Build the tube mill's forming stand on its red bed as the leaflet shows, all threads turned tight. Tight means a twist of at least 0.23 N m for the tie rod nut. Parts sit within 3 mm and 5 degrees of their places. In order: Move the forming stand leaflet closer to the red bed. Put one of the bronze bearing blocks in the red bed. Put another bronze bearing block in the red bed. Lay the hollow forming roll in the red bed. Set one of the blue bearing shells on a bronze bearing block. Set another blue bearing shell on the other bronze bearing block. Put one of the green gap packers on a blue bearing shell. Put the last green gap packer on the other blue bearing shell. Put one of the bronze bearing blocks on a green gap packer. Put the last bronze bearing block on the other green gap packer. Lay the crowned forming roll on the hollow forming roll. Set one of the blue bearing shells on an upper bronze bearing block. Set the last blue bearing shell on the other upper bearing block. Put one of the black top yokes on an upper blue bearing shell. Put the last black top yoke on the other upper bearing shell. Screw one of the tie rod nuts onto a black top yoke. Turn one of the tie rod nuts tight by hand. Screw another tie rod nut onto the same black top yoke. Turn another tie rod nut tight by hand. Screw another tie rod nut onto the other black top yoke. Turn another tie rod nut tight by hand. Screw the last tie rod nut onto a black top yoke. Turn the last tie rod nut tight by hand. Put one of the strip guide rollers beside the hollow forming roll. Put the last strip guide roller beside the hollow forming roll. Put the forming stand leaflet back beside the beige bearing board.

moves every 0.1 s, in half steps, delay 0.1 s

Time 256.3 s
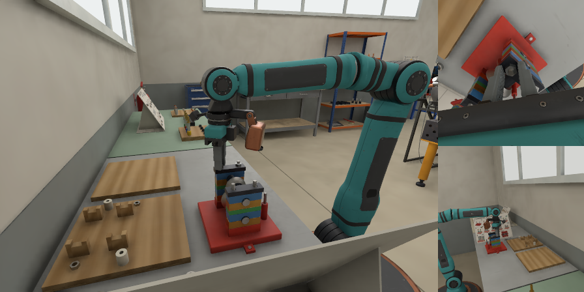C519 R500570400500600500531500595017

hold
R503498501500524500500
R503498501500568500500
R503498501500608500500
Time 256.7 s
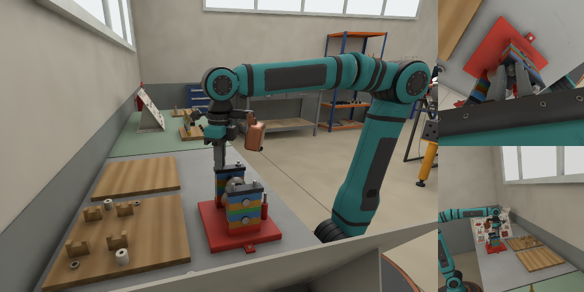C519 R500570400500600500540500592016

R503498501500628500500
R503498500500632500500
R502498501500634500500
R502498501500634500500
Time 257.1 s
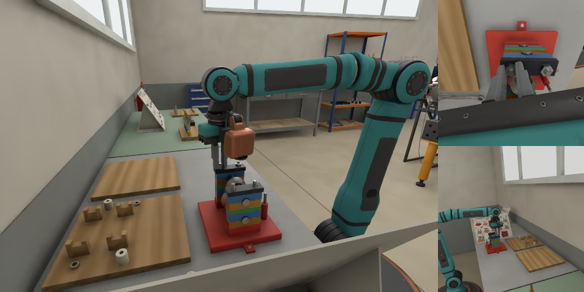C519 R500570400500600500592500538016

R502498501500634500500
R502498500500634502500
R500498500500634502500
R500498500501634502500
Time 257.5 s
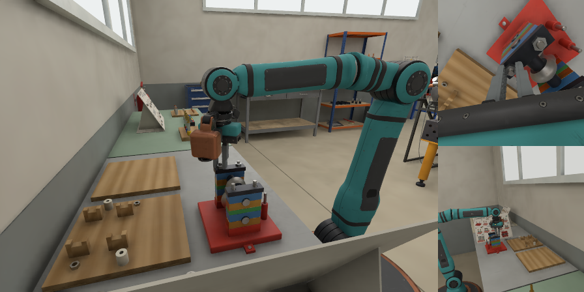C519 R500570400500600500591500457016

R500498500501634502500
R500498500501634501500
R500498500502634501500
R500498500500634500500
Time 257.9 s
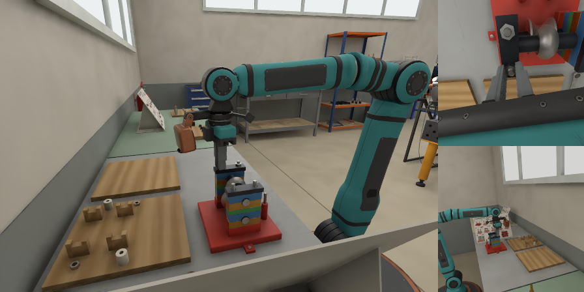C519 R500570400500600500530500404016

R500498502500634502500
R500498502500634502500
R500498502500634502500
R501498502501634502500
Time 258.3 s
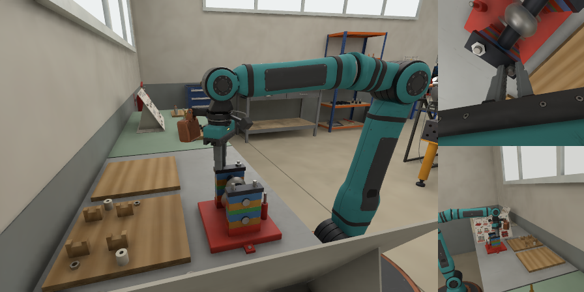C519 R500570400500600499449500414016

R501498502501624502500
R500498503500610500500
R501498503500592500500
R501498503500580500500
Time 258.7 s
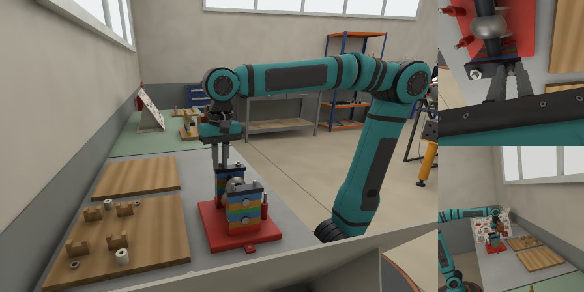C519 R500570400500600499404499471016

R501498502502568500500
R502498502502558500500
R502498502500546500500
R500498502500534500500
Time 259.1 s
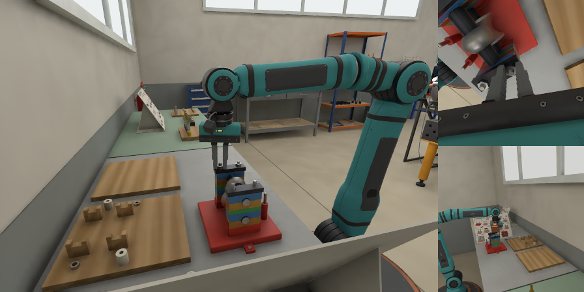C519 R500570400499600500401499510016

R500498502500522500500
hold
R500498502500506500500
hold
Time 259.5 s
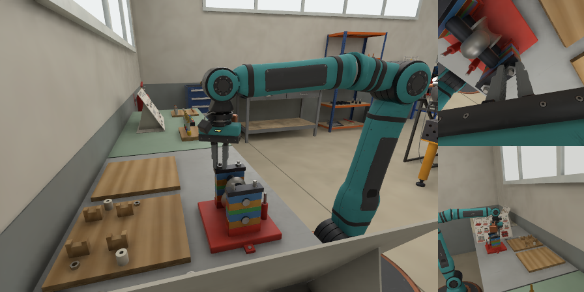C519 R500570400500600500402500522016

hold
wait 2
R500498502500502500511
hold
hold
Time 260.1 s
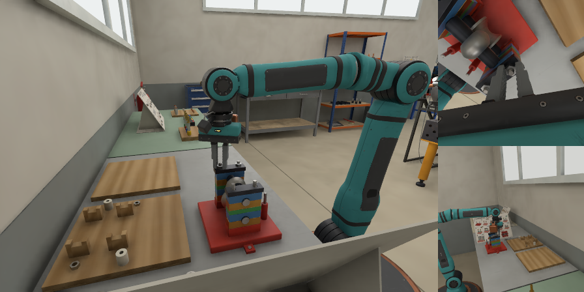C519 R500570400500600500403500523026

hold
R502492501
R502472500
R498454500500496500500
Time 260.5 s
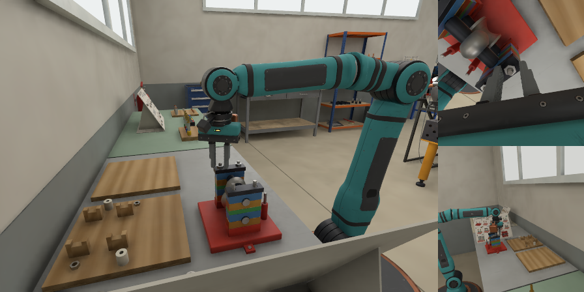C519 R500570400500600500403500523027

R484450500500484500500
R470460503500472500500
R462478502500464500500
R458494503500460500500
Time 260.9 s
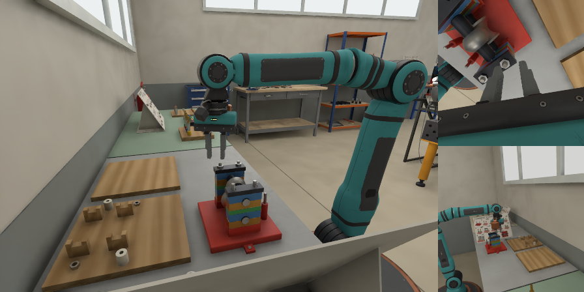C519 R496562400500600500401500513027

R444508503500446500500
R428518504500432500500
R414528504500418500500
R410534505500414500500
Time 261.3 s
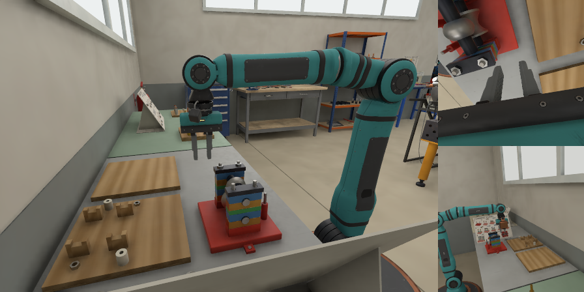C519 R485564400500600500403500477028

R410538506499410502500
R412540505499410502500
R411542505501410503500
R411546505502410501500
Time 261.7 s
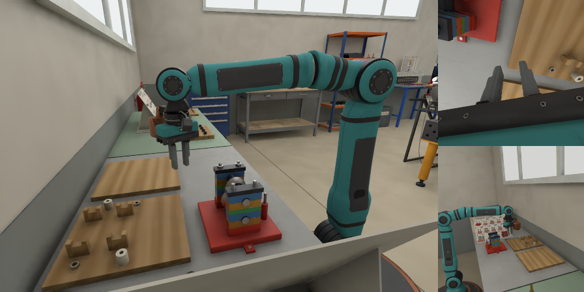C519 R469571401501600500429500429028

R410546504500410503500
R412548505498410501500
R411546504498410501500
R413550504500412500500
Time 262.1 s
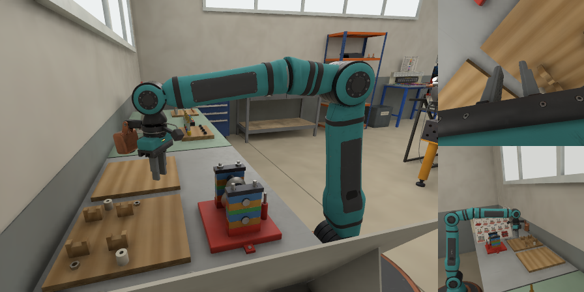C519 R452580402500600500478500403028

R413552504500414502500
R422554505500420502500
R441550503500438502500
R462544503500458500500
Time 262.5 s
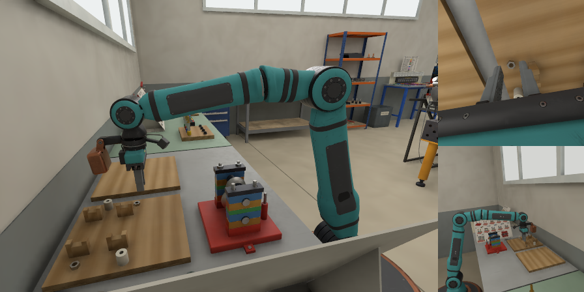C519 R437589403500600500529500404027

R483526500
hold
R500500500499498502500
hold
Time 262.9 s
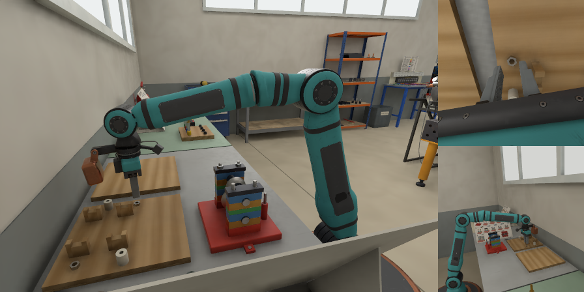C519 R434594403501600500541500409027

hold
R501512498
R501526498
R501536498
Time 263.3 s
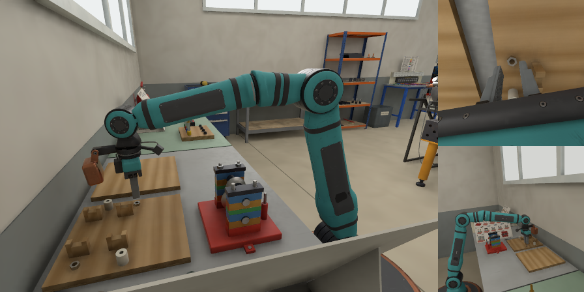C519 R433595403500600500542500409027

R503536499
R503528499
R503522499
R502512501
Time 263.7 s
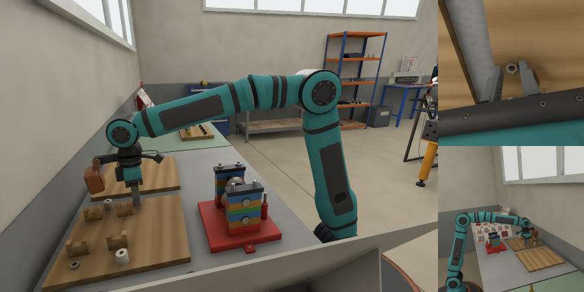C519 R433602403500600500542500409027

R502504501
hold
hold
R503496499500500500473
hold
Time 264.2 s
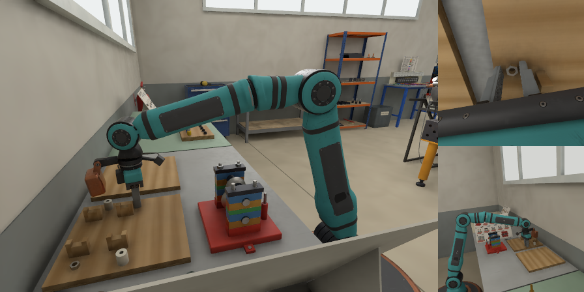C519 R433603403500600500542500409027

hold
hold
R502494501
R504476500500498500500
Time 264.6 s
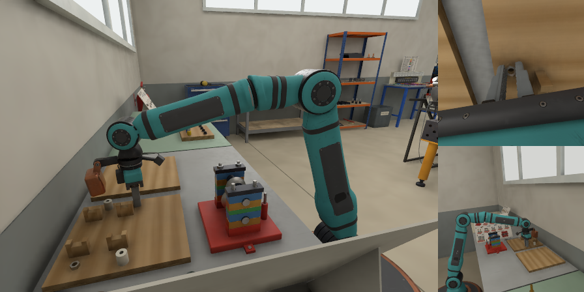C519 R434603403500600500542500409016

R512454497500490500500
R539436487500466500500
R567428477500442500500
R590428470500422500500
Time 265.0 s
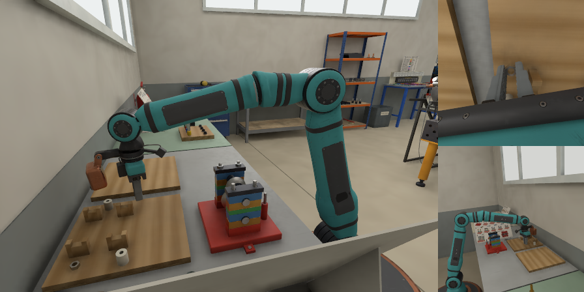C519 R437596402500600500552500415016

R599430466500412500500
R602434465500408500500
R604438465500406500500
R606440465499406498500
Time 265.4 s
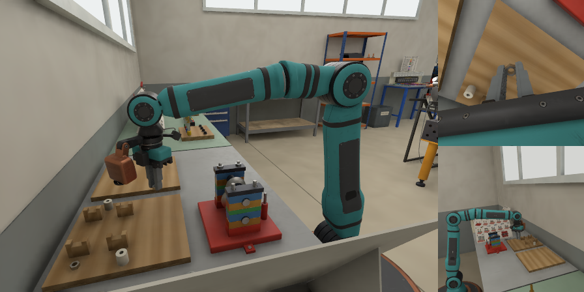C519 R454584396499600500589501454016

R607442465499406498500
R606442463499406498500
R606446463500406498500
R607448463500406498500
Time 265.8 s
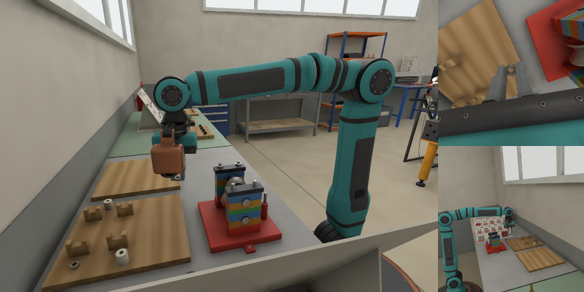C519 R473574390499600500599501510016

R608452464500406498500
R609458463501406498500
R610462464501406498500
R611468463500406500500
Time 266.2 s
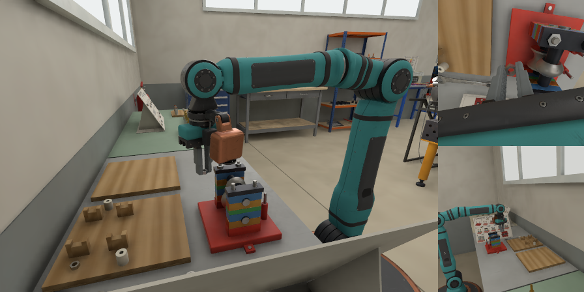C519 R492565383499600500577500563016

R607476466499410499500
R591484470499426498500
R572492477499442498500
R563498479499450498500
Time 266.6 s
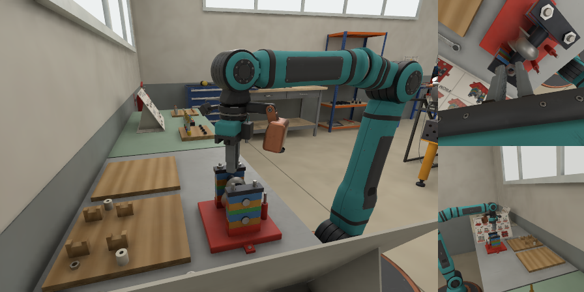C519 R509562377499600500536500593016

R563504481499452498500
R555514481500458500500
R542524486500468500500
R523520493500482500500
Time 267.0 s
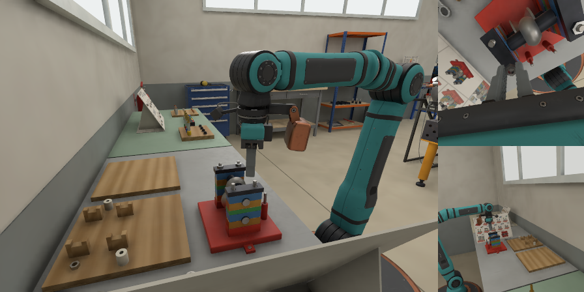C519 R519563374500600500509500600016

R510510497
R504502500500498500500
hold
hold
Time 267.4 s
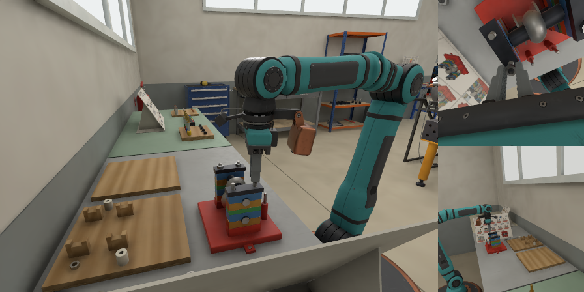C519 R521566373500600500503500600016

R502502500
R500506500
R500508500
R500508502
R502510502
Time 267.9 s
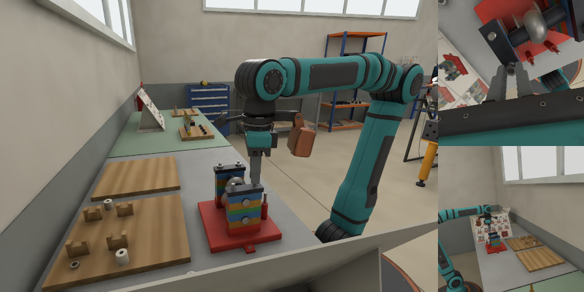C519 R521567373500600500503500600016

R502512502500508500500
R502508500500546500500
R502504502500590500500
R502502502500620500500
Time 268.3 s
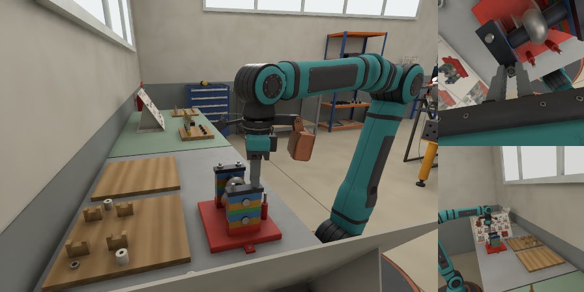C519 R521569373500600500511500599016

R502502501500632500500
R503502501500634500500
R503502500498634501500
R503502500499634502500
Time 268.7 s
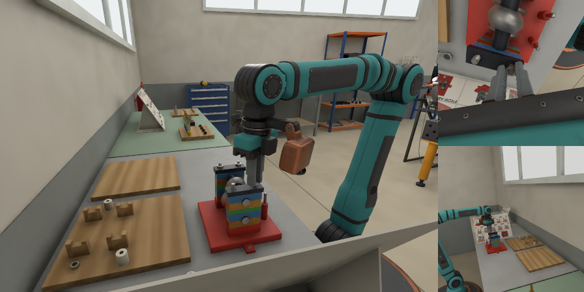C519 R521569373500600500577500563016

R503502499499634502500
R502502501500636500500
R502502500500636500500
R502502500500634502500
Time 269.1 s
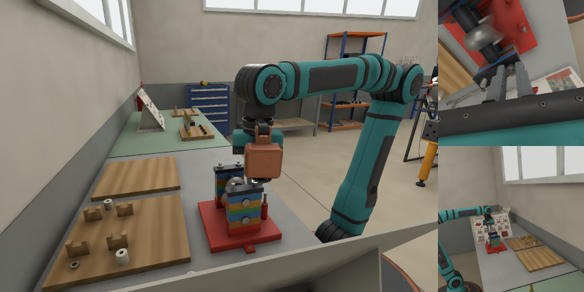C519 R521569373500600500599500486016

R500502500501634502500
R500502500501634502500
R500502500500636500500
R500502500499634502500
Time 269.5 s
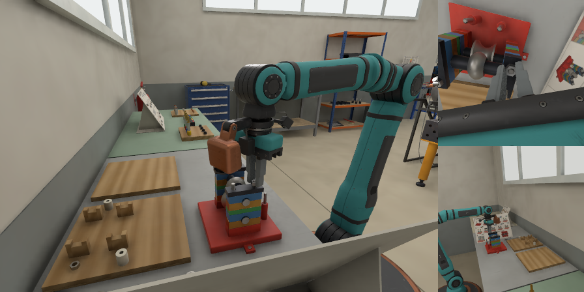C519 R521569373501600500556500417016

R500502500499634502500
R500502500502634502500
R500502500502634500500
R500502500500634500500
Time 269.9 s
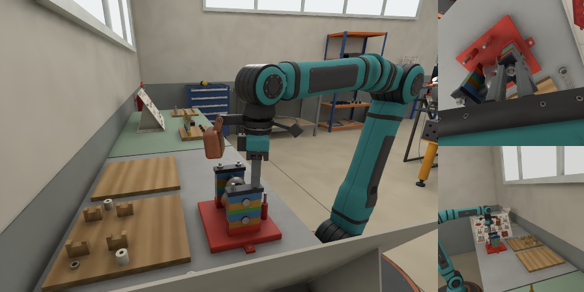C519 R521569373500600500477500403016

R498502501500636500500
R498502501500636500500
R499502502502634501500
R499502502502634501500
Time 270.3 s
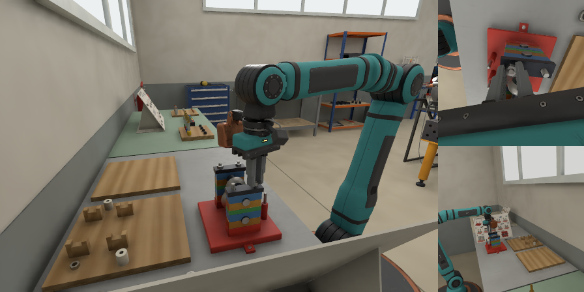C519 R521569373500600499412500452016

R499502502500634500500
R500502502500632500500
R500500502500598500500
R501500502500552500500
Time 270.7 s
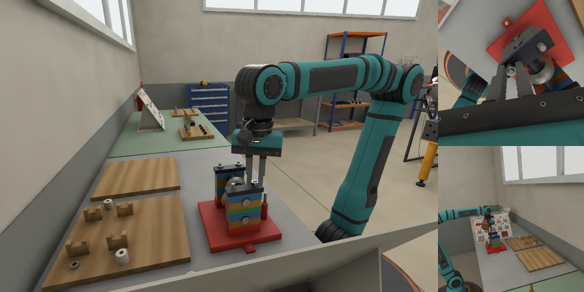C519 R521569373500600500405500532016

R501500502500518500500
hold
hold
R503498501
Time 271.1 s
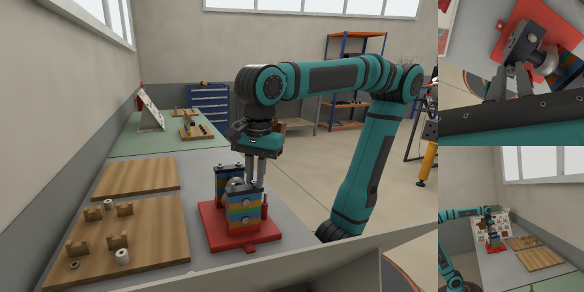C519 R521569373500600500415500553016

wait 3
R501498502500500500510
R501498502500500500509
hold
hold
R503498501
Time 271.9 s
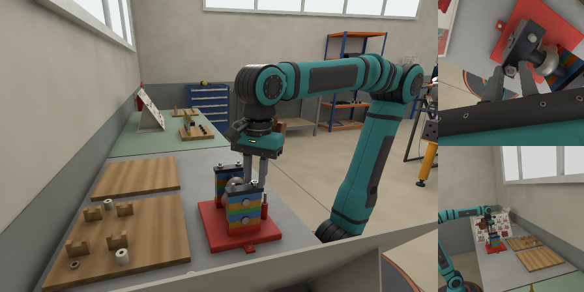C519 R521569373500600500415500553025

R503498501500472500500
R503500501500430500500
R501500502500392500500
R501500502500374500500
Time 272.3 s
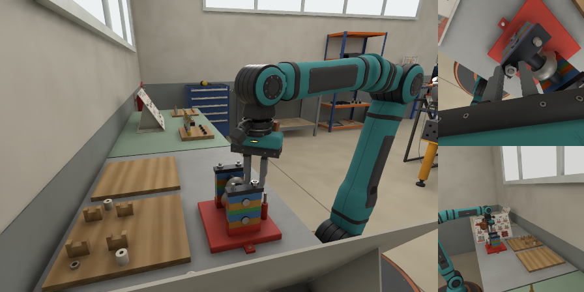C519 R521569373500600500405500530025

R502500502500368500500
R502500502500366500500
R502498500500366502500
R502498501499366502500
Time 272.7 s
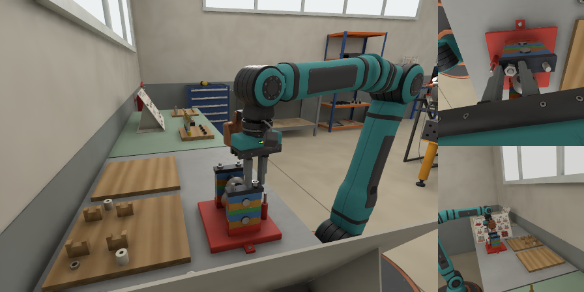C519 R521570373501600500413501452025

R502498501499366502500
R501498501500366500500
R503498501500366500500
R503498501500366500500
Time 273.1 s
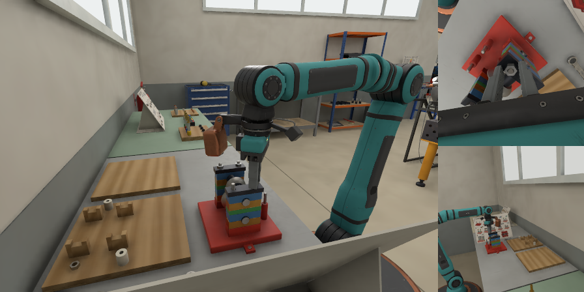C519 R521570373500600500477500403025

R502498502500366500500
R502498500500366500500
R502498501500366500500
R502498501500366500500
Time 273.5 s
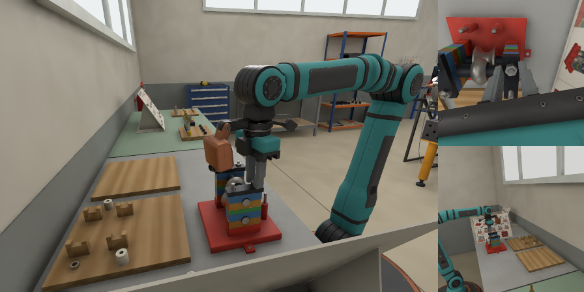C519 R521570373500600501556500417025

R502498501498366499500
R501498502499366498500
R501498502498366501500
R502498500500366500500
